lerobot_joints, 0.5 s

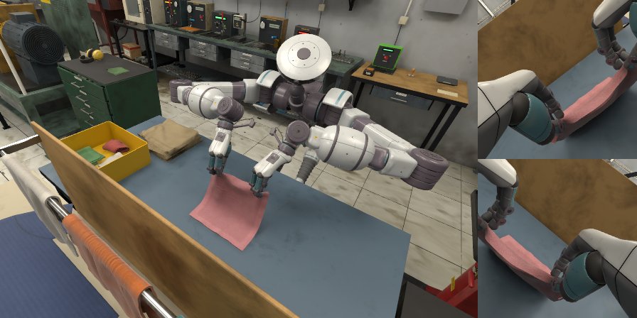R joints 129 43 -79 122 59 -81 66, 721 -38 168, 11 3 -99, 97 23 12, 0, tips 23 53 151, 30 73 155, 5 68 152. L joints 134 57 -84 127 59 -76 66, 709 149 166, 14 -3 -99, -98 13 -14, 0, tips 23 -51 151, 30 -72 154, 6 -70 154. Torso joints 266. Base. Camera 1312 461 825, -65 -45 -61, -60 80 5
{"right_j1.pos": 129.4, "right_j2.pos": 43.1, "right_j3.pos": -79.2, "right_j4.pos": 121.7, "right_j5.pos": 58.5, "right_j6.pos": -80.8, "right_j7.pos": 65.7, "right_grip.pos": 0, "right_thumb_x.pos": 23.4, "right_thumb_y.pos": 53.2, "right_thumb_z.pos": 150.8, "right_index_x.pos": 29.8, "right_index_y.pos": 72.9, "right_index_z.pos": 154.6, "right_middle_x.pos": 5.4, "right_middle_y.pos": 67.9, "right_middle_z.pos": 152.1, "left_j1.pos": 133.7, "left_j2.pos": 57.0, "left_j3.pos": -84.3, "left_j4.pos": 127.2, "left_j5.pos": 59.3, "left_j6.pos": -76.1, "left_j7.pos": 65.8, "left_grip.pos": 0, "left_thumb_x.pos": 23.3, "left_thumb_y.pos": -50.8, "left_thumb_z.pos": 150.8, "left_index_x.pos": 29.7, "left_index_y.pos": -71.8, "left_index_z.pos": 154.1, "left_middle_x.pos": 5.9, "left_middle_y.pos": -70.5, "left_middle_z.pos": 153.6, "t1.pos": 265.6, "forward.pos": 0.0, "left.pos": 0.0, "turn_left.pos": 0.0}

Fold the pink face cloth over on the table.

{"right_j1.pos": 135.2, "right_j2.pos": 40.3, "right_j3.pos": -75.7, "right_j4.pos": 114.5, "right_j5.pos": 65.8, "right_j6.pos": -83.4, "right_j7.pos": 60.4, "right_grip.pos": 0, "right_thumb_x.pos": 24.4, "right_thumb_y.pos": 74.3, "right_thumb_z.pos": 141.8, "right_index_x.pos": 28.8, "right_index_y.pos": 52.9, "right_index_z.pos": 146.5, "right_middle_x.pos": 6.4, "right_middle_y.pos": 62.8, "right_middle_z.pos": 150.0, "left_j1.pos": 139.6, "left_j2.pos": 54.2, "left_j3.pos": -81.0, "left_j4.pos": 120.1, "left_j5.pos": 67.5, "left_j6.pos": -79.1, "left_j7.pos": 59.9, "left_grip.pos": 0, "left_thumb_x.pos": 24.5, "left_thumb_y.pos": -72.0, "left_thumb_z.pos": 141.7, "left_index_x.pos": 28.8, "left_index_y.pos": -54.2, "left_index_z.pos": 147.0, "left_middle_x.pos": 6.4, "left_middle_y.pos": -63.1, "left_middle_z.pos": 150.4, "t1.pos": 266.0, "forward.pos": 0.0, "left.pos": -0.1, "turn_left.pos": 0.0}
